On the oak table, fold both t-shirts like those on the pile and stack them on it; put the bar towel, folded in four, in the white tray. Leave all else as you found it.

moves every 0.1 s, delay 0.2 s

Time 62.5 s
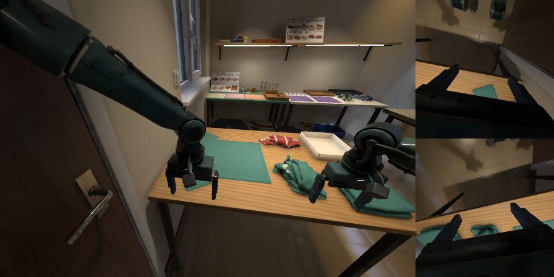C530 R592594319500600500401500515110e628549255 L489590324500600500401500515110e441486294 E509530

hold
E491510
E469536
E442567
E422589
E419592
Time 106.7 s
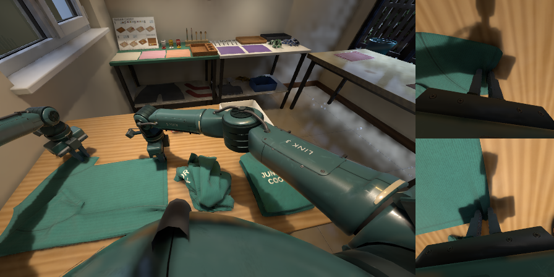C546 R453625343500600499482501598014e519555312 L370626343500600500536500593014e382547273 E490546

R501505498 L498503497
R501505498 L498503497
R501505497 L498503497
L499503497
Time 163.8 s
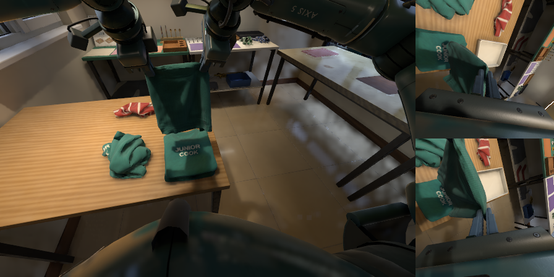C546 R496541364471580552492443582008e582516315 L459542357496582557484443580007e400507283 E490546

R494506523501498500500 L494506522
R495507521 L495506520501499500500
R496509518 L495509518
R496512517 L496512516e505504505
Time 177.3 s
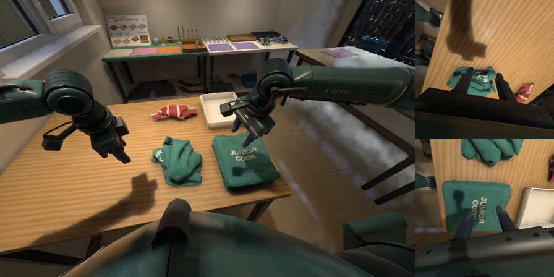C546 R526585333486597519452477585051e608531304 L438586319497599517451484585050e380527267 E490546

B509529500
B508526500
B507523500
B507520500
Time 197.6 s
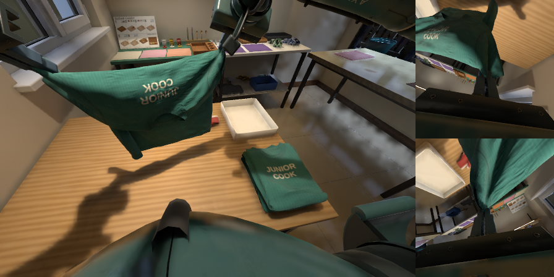C546 R511528366478566571404474494004e593510308 L426528322505576564404521483003e370516242 E490546

R506501512501497494500 L530501474492499494500
R504501511501497494500 L529502476492499494500
R502501509502497494500 L529501477492498494500
R500501507502497495500 L531501478491498494500
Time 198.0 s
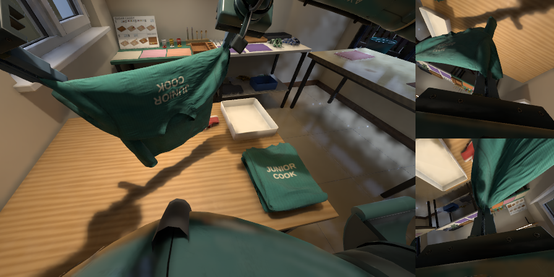C546 R514528372480567572402483489004e593511308 L439529310511583555407528477003e372511244 E490546

R499501506501497495500 L533501479489499494500
R498501506501497495500 L533501480489499494500e514482514
R498501506501497495500 L534501481489498494500e516481514
R498500506501497495500 L536501481489498494500
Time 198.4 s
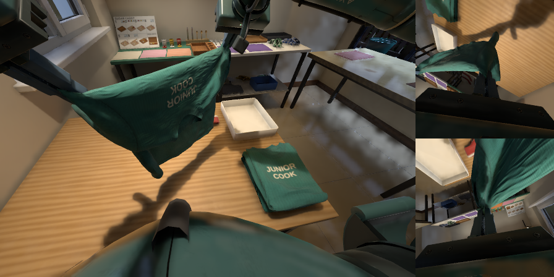C546 R514529375482567572402491484004e591510309 L453529300517589543410532470003e377505250 E490546

R497500506501497495500 L537501482488499494500
R497500505502497495500 L537501483489499495500
R497501504502497495500 L538501484489498495500
R497500504501497495500 L539501484489498494500
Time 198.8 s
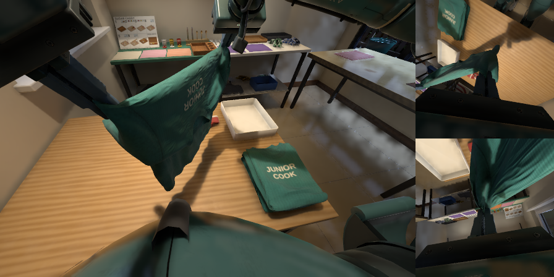C546 R513529377484567572402499479004e589510310 L469530292524593528414534462003e384497257 E490546

R496501503501497495500 L539501486489498494500e524488517
R496501502501497495500 L539501488489499494500e525489517
R497501502501497495500 L539500490489499494500e525492518
R497501501501497495500 L538500491489498494500
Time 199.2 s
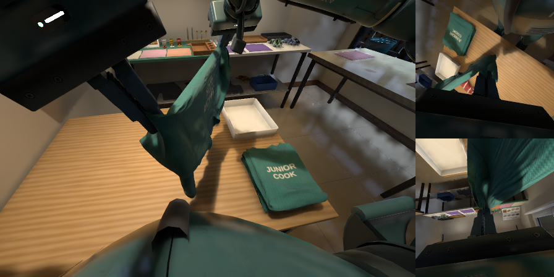C546 R511530379485567573403506475004e587509310 L486530286531594513418533454003e395491266 E490546

R496502501501498495500 L538501493489498495500
R495503499500498496500 L538502495489498496500
R495504498499497497500 L537504496490497496500
R495506497499496497500 L538506497490497496500
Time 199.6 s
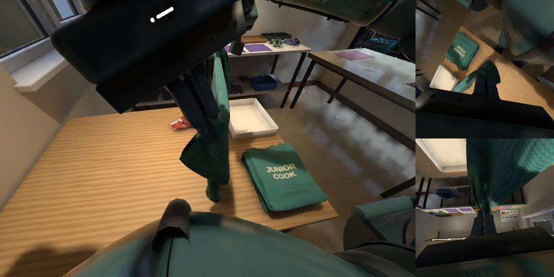C546 R510531379487567573405514471004e584508311 L503531283538593498422531446003e407488274 E490546

R495507497499497497500 L537507499490497497500e530502515
R495506497499498497500 L530507500492498498500
R497505498500498498500 L521505500495498498500
R498502499 L511502500
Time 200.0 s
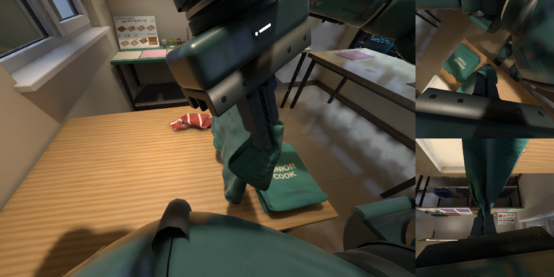C546 R507533378487569571407517467004e583508312 L520533282542590486426525438003e421488282 E490546

R500501500500500499500
hold
hold
hold
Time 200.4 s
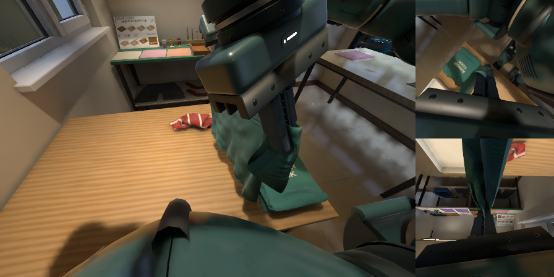C546 R507534377488569571408519465004e582508312 L524534282543589484427524436003e426489284 E490546

hold
hold
hold
hold
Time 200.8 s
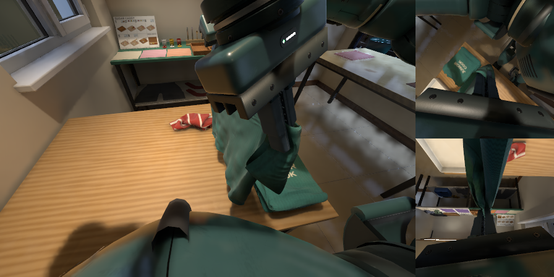C546 R507534377488569571408519466004e582508312 L524534282543589484427524436003e425489284 E490546

hold
hold
hold
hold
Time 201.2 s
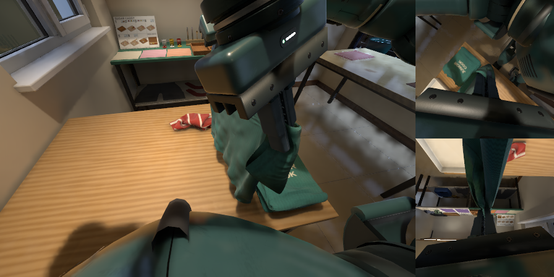C546 R507534377488569571408519466004e582508312 L524534282543589484427524436003e425489284 E490546

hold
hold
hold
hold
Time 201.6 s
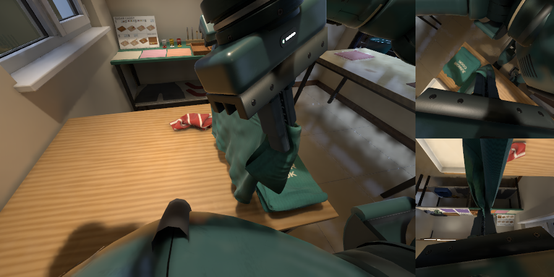C546 R507534377488569571408519466004e582508312 L524534282543589484427524436003e425489284 E490546

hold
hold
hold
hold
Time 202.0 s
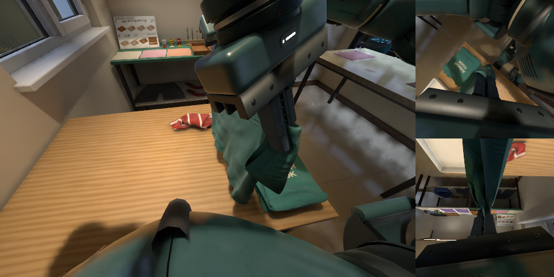C546 R507534377488569571408519466004e582508312 L524534282543589484427524436003e425489284 E490546

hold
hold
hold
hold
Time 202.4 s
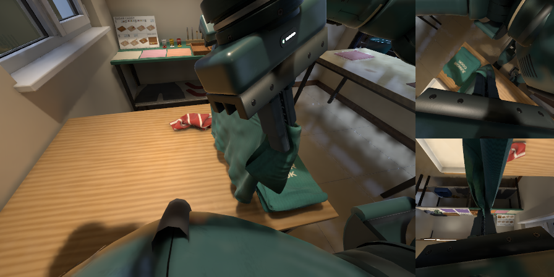C546 R507534377488569571408519466004e582508312 L524534282543589484427524436003e425489284 E490546

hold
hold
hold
R501507501 L502507500
R503515501 L503515500
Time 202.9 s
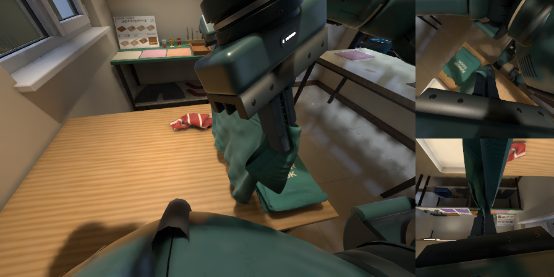C546 R507534377488569571408519466004e582508312 L524534282543589484427524436003e425489284 E490546

R504524501 L503523500
R502528501 L502528500
R499530500 L500530500
R495528499 L496528500499500501500e498506504
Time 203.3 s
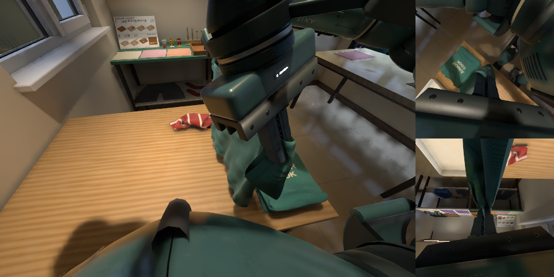C546 R508542378488569571408519466004e584511313 L525542282543589484427524436003e426491285 E490546

R488526498 L488525498
R480524497 L480524496500501502500
R476523496 L476523496500501502500
R477523496500499501500 L477523496500500502500
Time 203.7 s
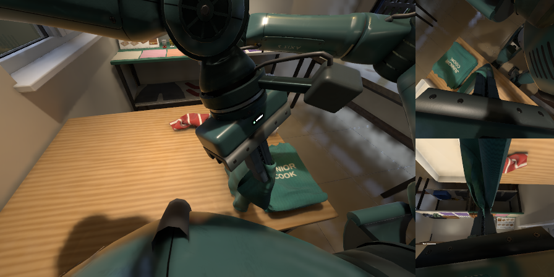C546 R504554377488570571408519466004e583516315 L521554282542589483426523436003e425494287 E490546

R478523496 L478523496499500502500
R478523496 L478522496499500502500
R477523496500500501500 L477522496500500503500
R477522496e480507505 L478522496500501503500e487503497
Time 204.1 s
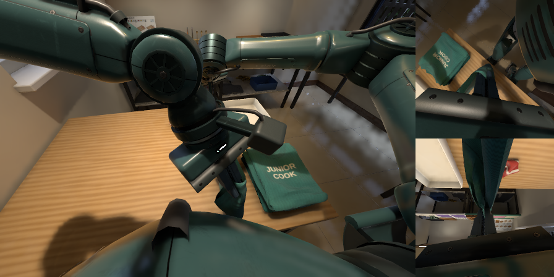C546 R494564375487570571408518465004e575520318 L511564280539590483426520436003e417498287 E490546

R478521496499499501500 L478521496500501502500
R477521496 L477521496500500502500
R476522495500499501500 L477521496499500502500
R477521496500499501500 L477521496499500503500
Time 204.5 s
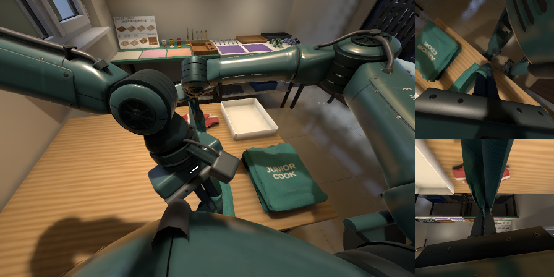C546 R484574374485570570408516464004e566524321 L501574278536592482425518437003e411500286 E490546

R478521496 L477521496
R477521496500499501500 L477521496500501502500
R476522496 L477521496500501503500
R477521496500500501500 L477521496
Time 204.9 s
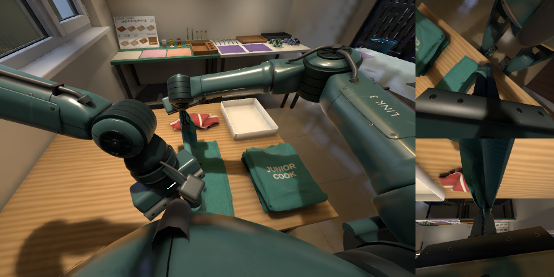C546 R474583372484570569408515464004e556529322 L491583276533592482424515437003e404504284 E490546

R478521496499500502500 L477521496499500503500e488506494
R478521495500499502500 L477521496499500503500
R478522495 L478521496500501503500
R477522496500499501500 L478522496500501503500
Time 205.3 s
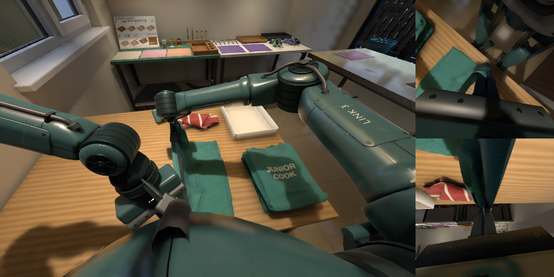C546 R464593370482571569408513463004e547535322 L481593274529594481423511437003e398508282 E490546

R477521496 L477522496499500503500
R477521496500499502500 L477521496499500503500
R477521496500499502500 L477520496500500504500e485517493
R477521496 L477520496500501504500e480526490
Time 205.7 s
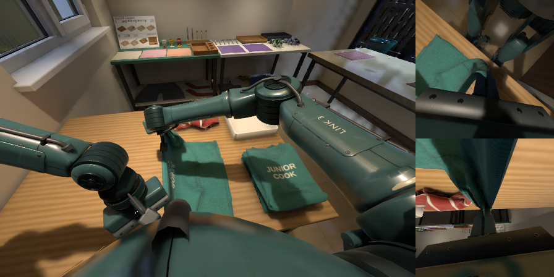C546 R454602368481570568408511462004e537542320 L471602272526594480422508437003e392513279 E490546

R476520495500499501500 L476520496e478531484
R475519495500499502500 L476520496500500502500e476531479
R475518495500499502500 L476519496500500503500e478531477
R476518495500499502500 L476518496e480528474
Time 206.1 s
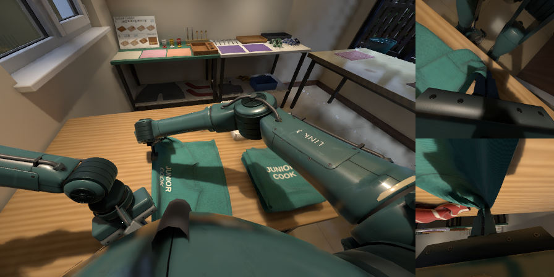C546 R444612366478570568408509461004e526549316 L460612271522595479422504438003e384523274 E490546

R481514496500499502500 L480515497500500502500e485522478
R486510497 L485511498e491512485
R493506499 L493505499e496503493
L498501500e501501499
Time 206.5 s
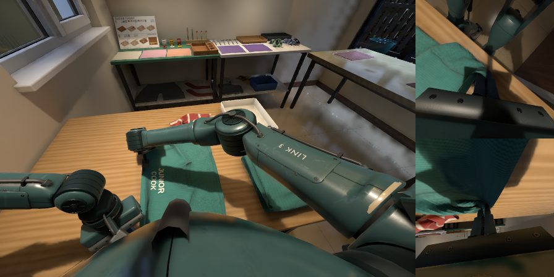C546 R434619364476570568408507460004e516556310 L451619269518596479421501438003e375535263 E490546

L500500500e502502501
hold
hold
hold
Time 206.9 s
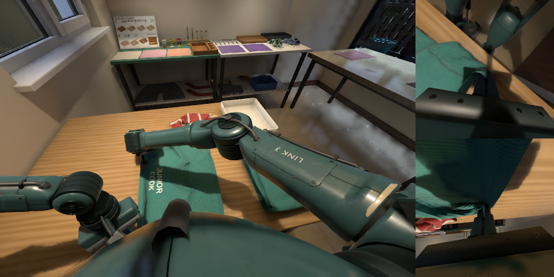C546 R433620364476570568408506460004e514557308 L450620269518596479421501438003e374537261 E490546

hold
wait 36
R500500500500500500510 L500500500499500500506
R500500500500500500505
R500500500500500500513 L500501500500500500518
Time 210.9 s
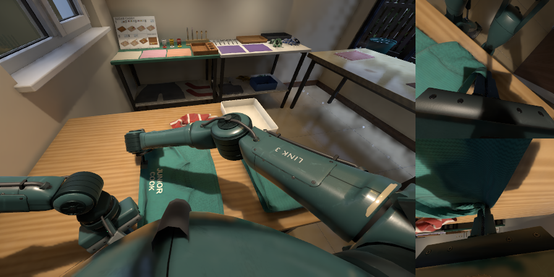C546 R433620364476570567408506460005e514557308 L450620269518596479421501438003e374537261 E490546

L499501500
R500500500500500500521 L499501499500500500513
L499501500
L499501500
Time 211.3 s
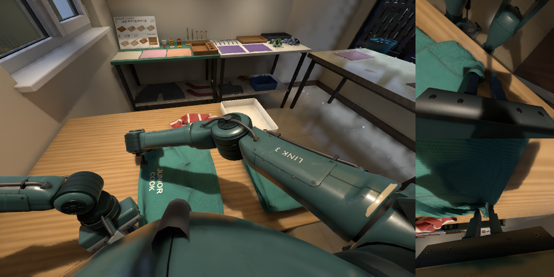C546 R433620364476570567408506460022e514557308 L450620269518596478421501438027e374537261 E490546

R500496497499500500500 L497497500501501501500
R502491493498500499500 L494491500502502501500
R505486488497501498500 L491484501502504501500
R507482483496501497500 L489479503503506502500
